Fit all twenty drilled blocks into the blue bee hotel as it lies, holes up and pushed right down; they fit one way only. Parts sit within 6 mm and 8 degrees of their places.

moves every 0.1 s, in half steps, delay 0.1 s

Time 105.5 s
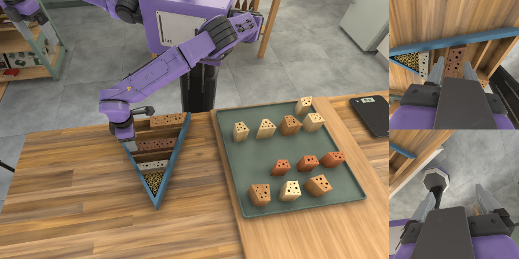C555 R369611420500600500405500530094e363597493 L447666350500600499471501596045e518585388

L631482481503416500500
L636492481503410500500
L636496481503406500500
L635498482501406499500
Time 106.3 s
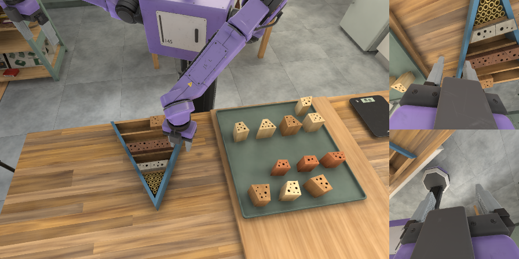C555 R369611420500600500405500530094e363597493 L493663344499600500402499519045e545565394

L636500481501406499500e548470530
L636500481501406499500e542474528
L635500482500406500500e538478527
L635502482500406500500e534482523
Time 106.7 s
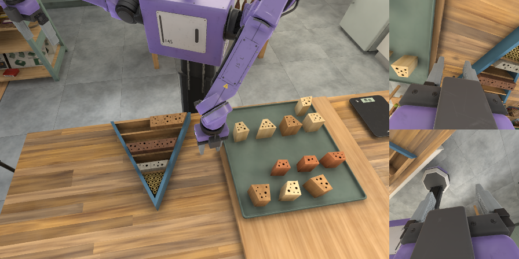C555 R369611420500600500405500530094e363597493 L514663341499600500405499470045e552561398

L635502482501408499500e529488518
L634502481501408499500e525492514
L634504481500408497500e523496510
L634504481500408497500
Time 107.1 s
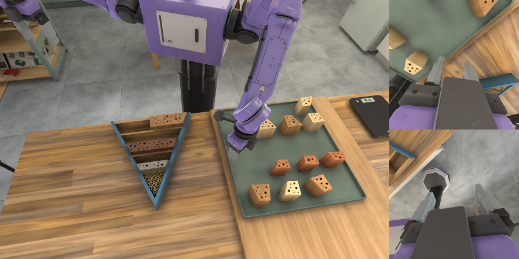C555 R369611420500600500405500530094e363597493 L540664337499600500441500419045e559558402

L634504481500408497500
L634504481500418500500
L634506481500434500500
L618512483499456499500
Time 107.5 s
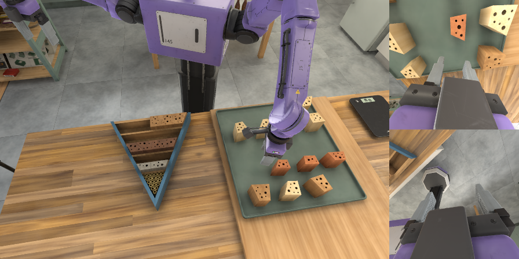C555 R369611420500600500405500530094e363597493 L564664334499600500488500401045e563560401

L589520489500476497500
L553520492
hold
L507504498
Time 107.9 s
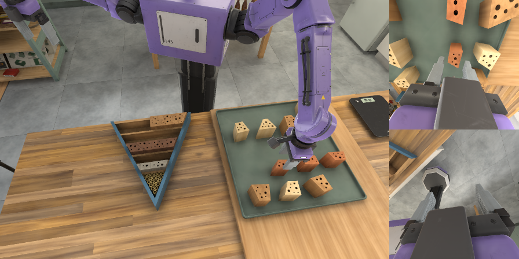C555 R369611420500600500405500530094e363597493 L576668332500600500499500400045e567563399

hold
hold
hold
L500512500
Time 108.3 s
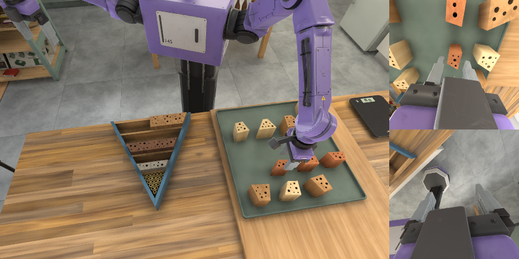C555 R369611420500600500405500530094e363597493 L576668332500600500499500400045e567563399

L500524500
L500532500e511514488
L500532500e511514488
L500522500e507510493
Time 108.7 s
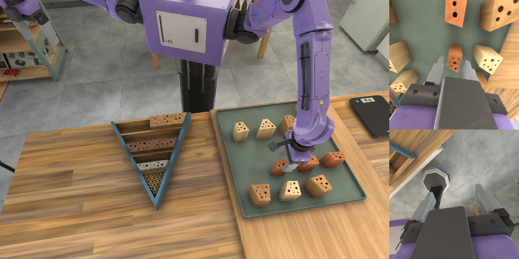C555 R369611420500600500405500530094e363597493 L576671332500600500499500400045e568564398

L500514500e501506496
Le500502497
L499502501500500500460
L499500501500500500460
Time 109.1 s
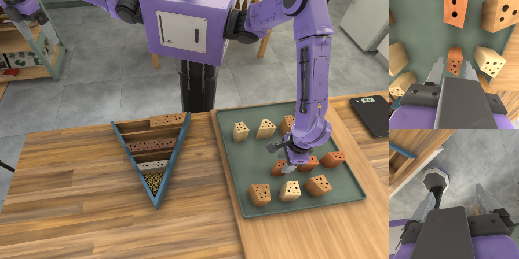C555 R369611420500600500405500530094e363597493 L576674332500600500499500400040e568565396

L500500500500500500460
hold
L500496500
L500480500
L500456500
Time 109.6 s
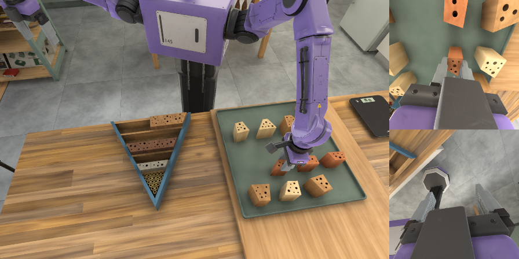C555 R369611420500600500405500530094e363597493 L576673332500600500499500400031e568565397

L500426500
L496404502
L480400504500506500500
L459410506500516500500
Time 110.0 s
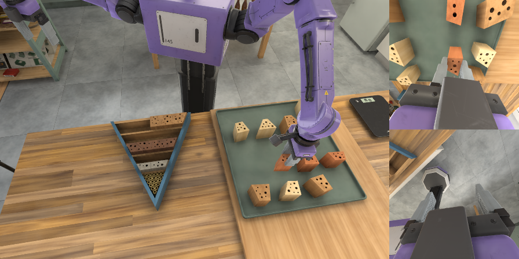C555 R369611420500600500405500530094e363597493 L575659332500600500498500400031e567559403

L428438508500540500500
L401466510501566501500e491486522
L387486514501588501500e499494510
L385494514501598501500e504500504
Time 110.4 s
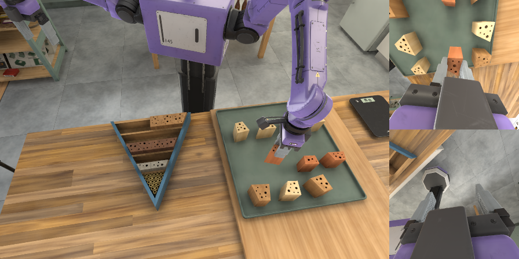C555 R369611420500600500405500530094e363597493 L560651334500600500465500406031e564556407

L387494514500602500500e503502497
L387496514500602500500e501506493
L387496514500602500500
L387498514501602501500
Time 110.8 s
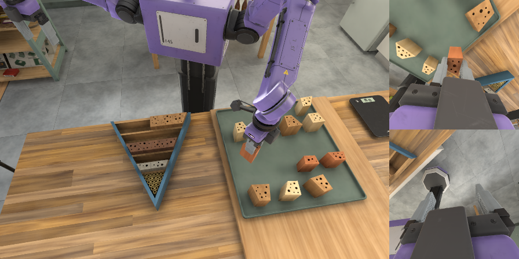C555 R369611420500600500405500530094e363597493 L540650336501600500417500445031e564556407

L387498514501602501500
L387498514501600501500
L387500514499600501500e486520468
L387500514499600501500e484524464
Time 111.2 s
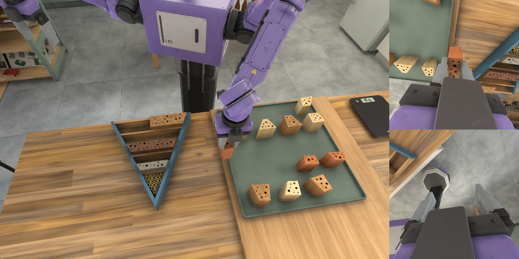C555 R369611420500600500405500530094e363597493 L520650338501600500400501503031e561559402

L389500512500602503500
L389500512501602501500
L387502514501602501500
L387504514500602500500
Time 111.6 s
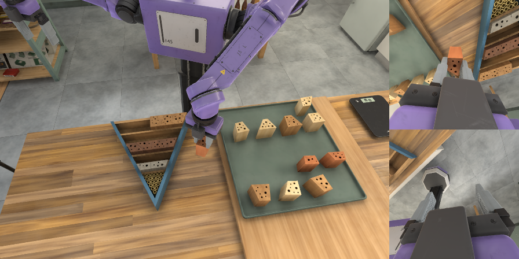C555 R369611420500600500405500530094e363597493 L501650341501600500421500561031e556564395

L386506515499602501500
L387506514499598501500e447542463
L390514514499584501500
L397522512500564503500
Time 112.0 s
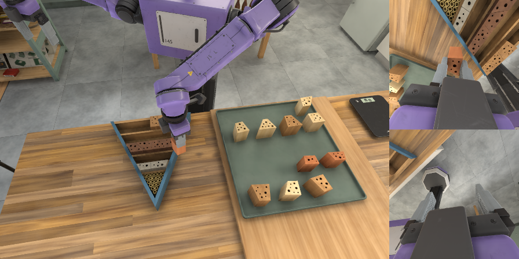C555 R369611420500600500405500530094e363597493 L481651343501600500468500595031e546571389

L423532511500540503500
L454538506
L480528504
hold
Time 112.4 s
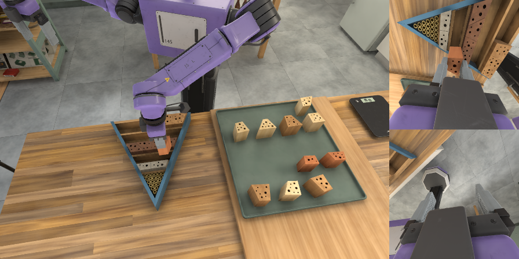C555 R369612420500600500405500530094e363597493 L470657344500600500486500599031e539576386

L501504501
hold
L500500500
hold
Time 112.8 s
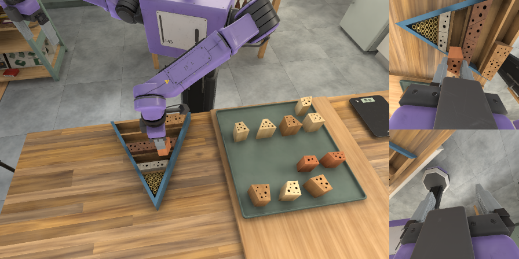C555 R369611420500600500405500530094e363597493 L470657344499600500486500599031e539576386

L500506500
L501516499
L501526499
L501532499
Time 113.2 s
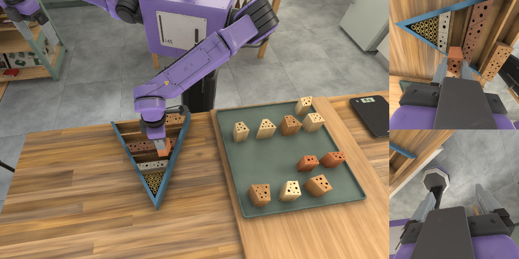C555 R369611420500600500405500530094e363597493 L470659344500600500485500599031e538576386

L500536500
L500536500
L501532501
L501526501
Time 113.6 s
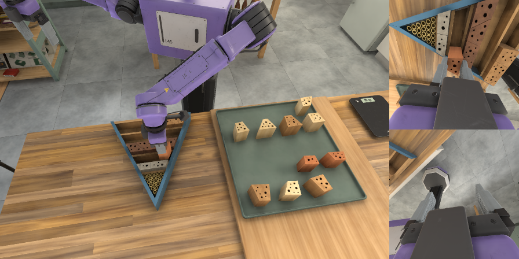C555 R369611420500600500405500530094e363597493 L470666344500600500485500599031e537579384

L504530501
L504534501
L506536500e501518490
L504536501e501518490
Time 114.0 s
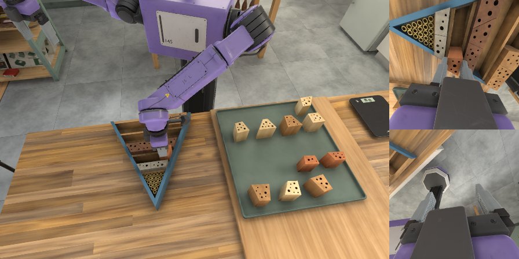C555 R369611420500600500405500530094e363597493 L471672344500600500486500599031e536581383

L503532500e500518492
L501526501
L501516501
hold
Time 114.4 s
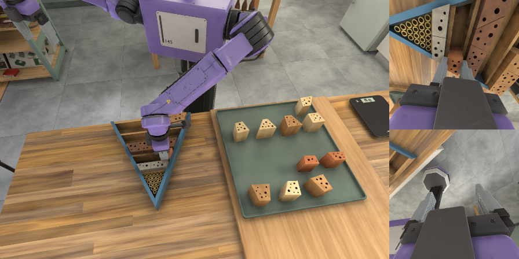C555 R369611420500600500405500530094e363597493 L471677344499600500485500599031e536584382

hold
hold
hold
L500500500500500500510
L500500500500500500507
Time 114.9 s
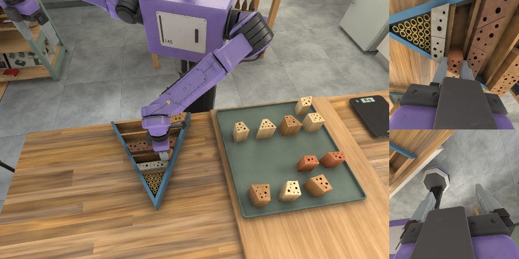C555 R369611420500600500405500530094e363597493 L471677344499600500485500599031e536584382

hold
hold
L500494500
L500486500
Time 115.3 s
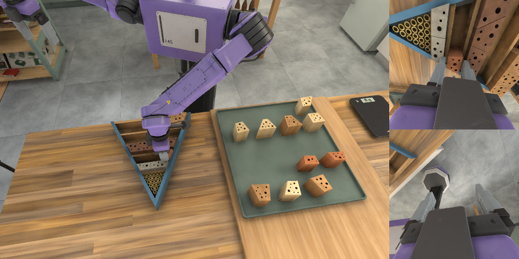C555 R369611420500600500405500530094e363597493 L471677344499600500485500599038e536584382

L500480500
L501484501
L501494501500500500475
L500510500
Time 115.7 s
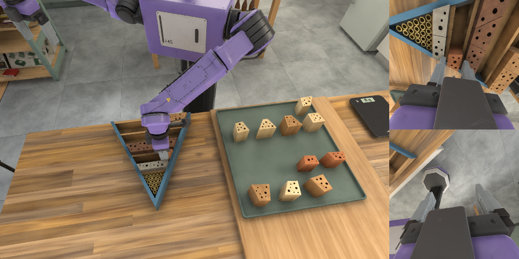C555 R369611420500600500405500530094e363597493 L471674344499600500485500599026e537582383

L500518500
L500518500
L500512500
hold
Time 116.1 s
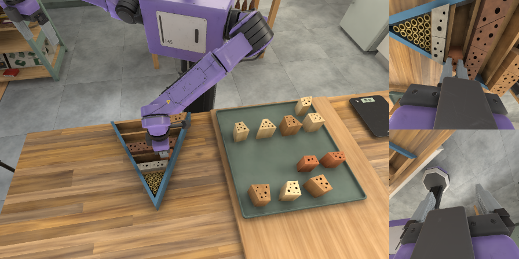C555 R369611420500600500405500530094e363597493 L471677344500600500486500599013e536583382

L503492500
L503472500
L515450498500500500532
L541432497
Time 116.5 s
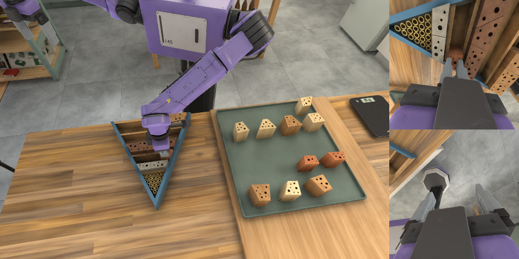C555 R369611420500600500405500530094e363597493 L472673344500600500486500599024e537581383

L575434495500502500500e574460514
L606454494e597468513
L626476493501504499500e608478512
L635490491501504499500e610486516
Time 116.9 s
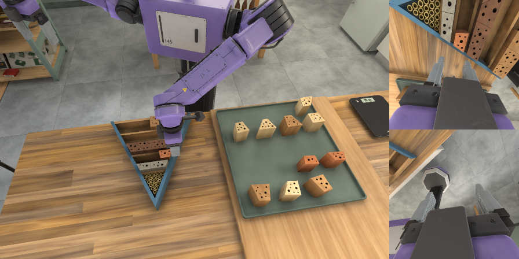C555 R369611420500600500405500530094e363597493 L488664343499600499487500599045e552575385

L637496489501504499500e610494522
L635498491501504499500e609500526
L637498492501504499500e608506530
L637498492501504499500e604512535
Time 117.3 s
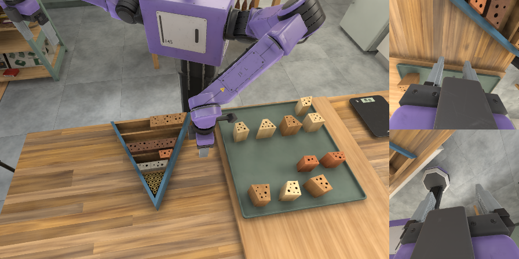C555 R369611420500600500405500530094e363597493 L511663342499600500489500599045e572575390

L638498491501504499500e602518539
L638500491e598526544
L635500491500504497500e594530545
L635502491500504497500
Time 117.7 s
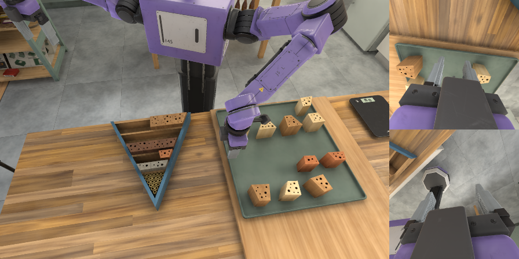C555 R369611420500600500405500530094e363597493 L535663340499600500491500600045e589579397

L635502491
L637504492501504499500
L638504491501504499500e573558550
L638504491501504499500e567562551
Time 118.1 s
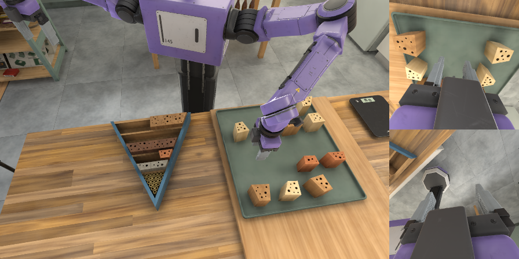C555 R369611420500600500405500530094e363597493 L558663338499600500494500600045e603586406

L640504489500504497500
L638506491500504497500
L633506491500504497500e550610540
L630508491e543638533
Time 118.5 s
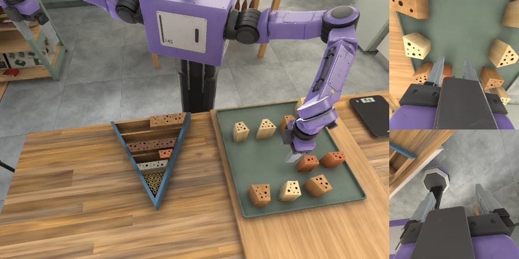C555 R369611420500600500405500530094e363597493 L582664336499600499496500600045e614600414

L620516493501502499500
L596522496
L564524498e506540508
Le502514504
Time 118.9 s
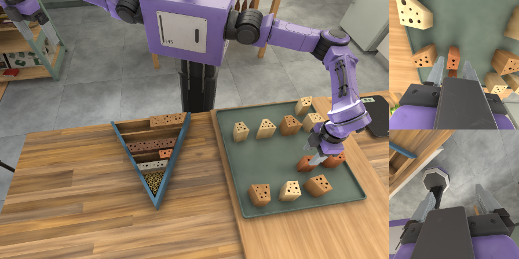C555 R369611420500600500405500530094e363597493 L599667335499600500497500600045e617617417

hold
hold
hold
hold
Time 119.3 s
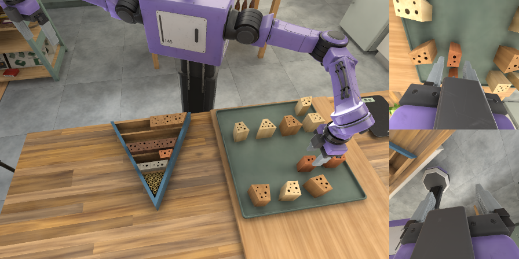C555 R369611420500600500405500530094e363597493 L600667335500600500497500600045e617618418

hold
L501512501
L501524501
L501532501e503502503
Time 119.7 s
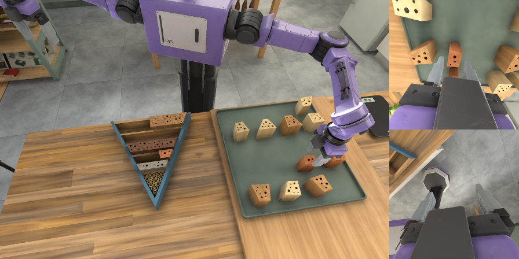C555 R369611420500600500405500530094e363597493 L600669336500600500497500600045e617618418

L501532501e503500500
L500524500e501496501
L500514500
hold
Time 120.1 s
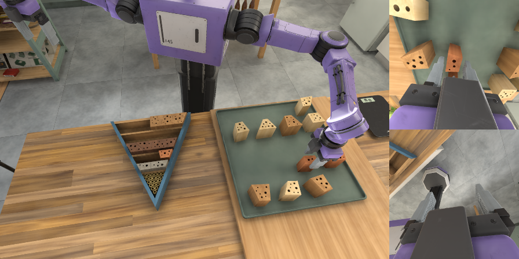C555 R369611420500600500405500530094e363597493 L601674336500600500497500600045e617618418

L500502500500498500460
L500500500500498500460
L500500500500500500466
hold
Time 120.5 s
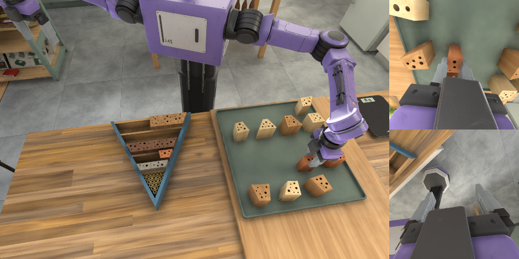C555 R369611420500600500405500530094e363597493 L601674336500600500497500600031e617618418

L500496500
L500482500
L500460500
L500430500
L497410500
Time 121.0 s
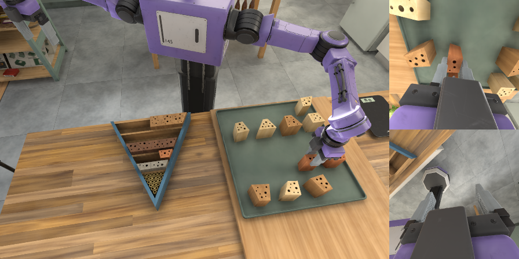C555 R369611420500600500405500530094e363597493 L601668336500600500497500600031e617618418

L486402501
L468410503
L434434504500498500500e494464483
L401462505e488464478
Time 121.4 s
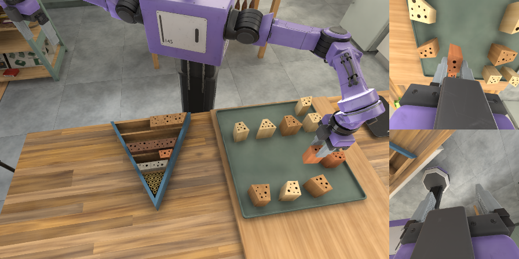C555 R369611420500600500405500530094e363597493 L596653336500600500496500600031e616612416

L379484506
L369492507501498501500
L366494508501496501500
L367496509
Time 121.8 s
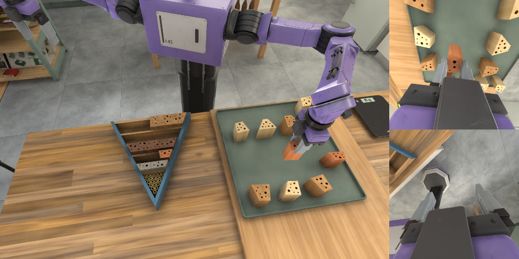C555 R369611420500600500405500530094e363597493 L574650337501600500495500600031e612603411

L367496509499496501500
L367496506
L367498506499496501500
L366498508
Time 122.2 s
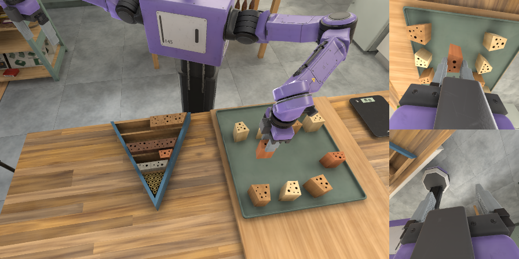C555 R369611420499600500405500530094e363597493 L551650338501600500493500600031e604592403

L367500506500496503500
L366498508e421456453
L367498506499496501500e416462453
L367500506499496501500e412468455
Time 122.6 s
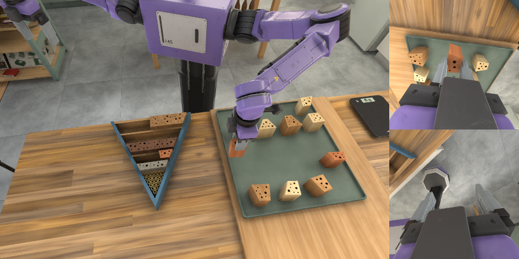C555 R369611420499600500405500530094e363597493 L528650339501600500491500600031e590583394

L367500506
L367500506499496501500
L367500506
L367502506499496501500e394490471
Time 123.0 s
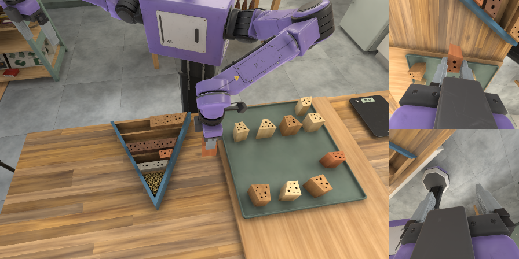C555 R369611420500600500405500530094e363597493 L505650341501600500489500599031e572578387

L367502506e391500474
L367504506500496503500e389506480
L369504505e386510485
L371506505499496501500e386516491
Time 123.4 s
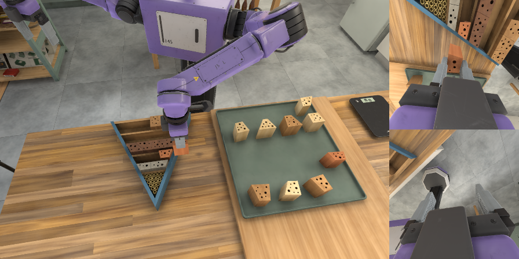C555 R369611420499600500405500530094e363597493 L482651342501600501487499599031e552579383

L380512504
L394520503
L426530501
L457534499
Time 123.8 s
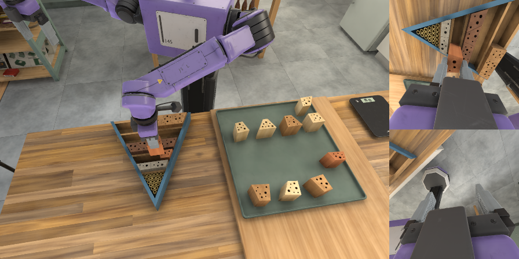C555 R369611420500600500405500530094e363597493 L463654343501600501486499599031e534583383

L483526498
hold
hold
L501498499499500501500
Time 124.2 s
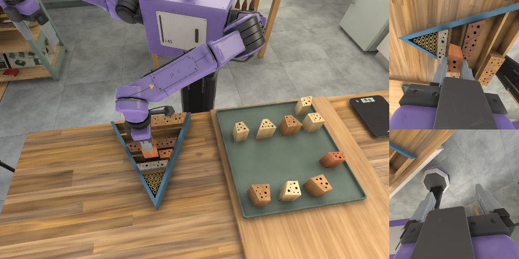C555 R369611420500600500405500530094e363597493 L460658343500600500486500599031e532585382

hold
hold
L501508499
L501516499
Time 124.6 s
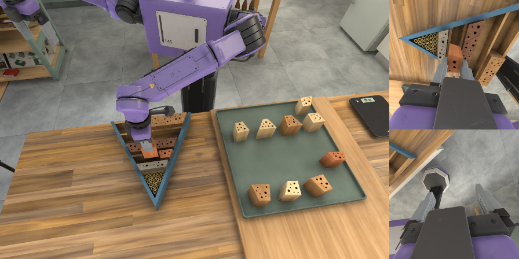C555 R369611420500600500405500530094e363597493 L460658343500600500486500599031e532585382

L501526501
L500532500
L500536500
L500534500
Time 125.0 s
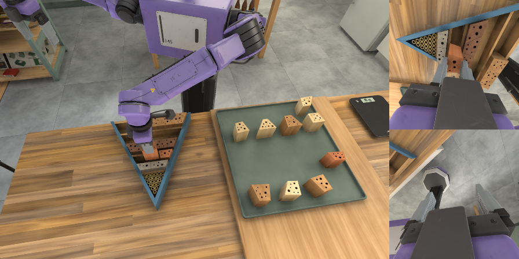C555 R369611420500600500405500530094e363597493 L460663343500600500486500599031e532587382

L501530501
L501526501e501516493
L504528501
L506534500
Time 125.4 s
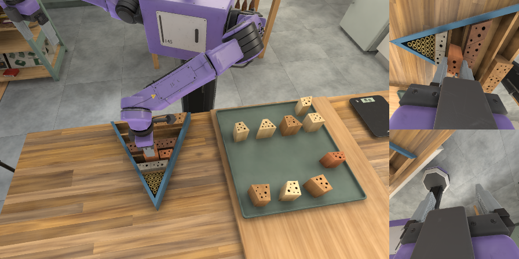C555 R369611420500600500405500530094e363597493 L461668343500600500486500599031e532589381

L506536500
L506536500
L503532500
L503526500
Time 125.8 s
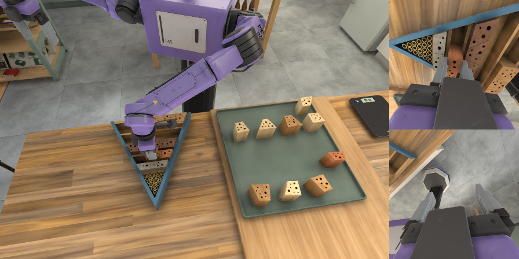C555 R369611420500600500405500530094e363597493 L461675343500600500486500599031e532592380

L500516500
hold
hold
hold
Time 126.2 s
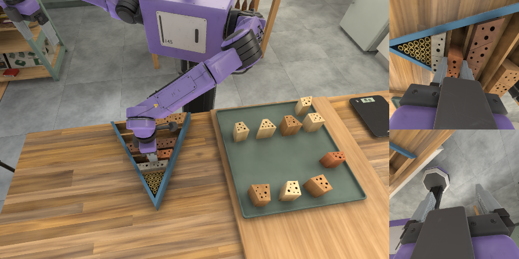C555 R369611420500600500405500530094e363597493 L461677343500600500486500599031e531593379

L500500500500500500510
L500500500500500500507
hold
hold
L501498501
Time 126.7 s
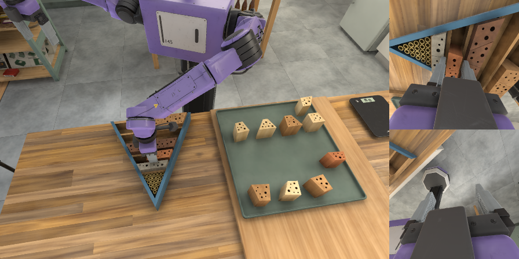C555 R369611420500600500405500530094e363597493 L461677343500600500486500599038e531593379

L501490501
L500482500
L500482500
L500488500500500500475
